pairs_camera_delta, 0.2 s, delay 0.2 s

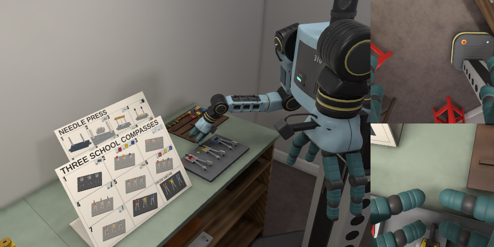R 40 78 1381, -46 71 53, 48 -29 82, 12, tips 19 -14 109, 19 14 109, -19 14 109, -19 -14 109. L 225 94 503, 5 86 51, -17 -49 85, 112, tips 19 66 131, 19 -66 131, -19 -66 131, -19 66 131. Base. Camera 814, -5 -86 -51

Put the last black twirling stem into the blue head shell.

R: position x=-5 y=-8 z=+3 rotation rx=-0.7 ry=-17.7 rz=-12.8 grip=-1 thumb thumb_x=+0 thumb_y=+0 thumb_z=+0 index index_x=+0 index_y=+0 index_z=+0 middle middle_x=+0 middle_y=+0 middle_z=+0 ring ring_x=+0 ring_y=+0 ring_z=+0 | L: position x=+0 y=+0 z=+0 rotation rx=-0.1 ry=+0.0 rz=+0.0 | base forward=+0 left=+0 turn_left=+0.0
